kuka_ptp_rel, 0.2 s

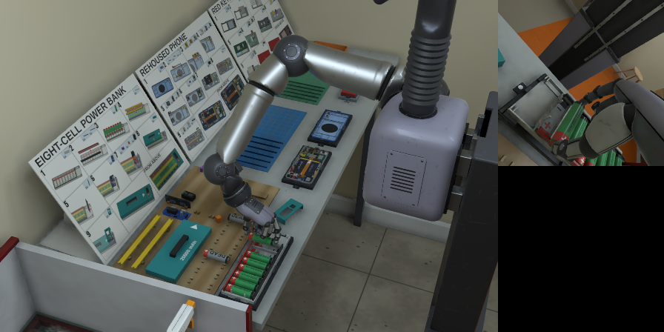R joints 105 0 42 88 -28 -65 -132, 344 41 53, 1 0 -100, -100 0 -1, 39, tips 12 4 105, 12 74 105, 5 37 53, -8 35 48. Torso joints 828. Base. Camera -64 1010 1065, 33 -72 -61, -92 -40 -1

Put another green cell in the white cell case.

PTP_REL {A1 -0.62, A2 -0.78, A3 0.05, A4 -0.24, A5 -0.06, A6 0.64, A7 0.46}
GRIP(24.6)
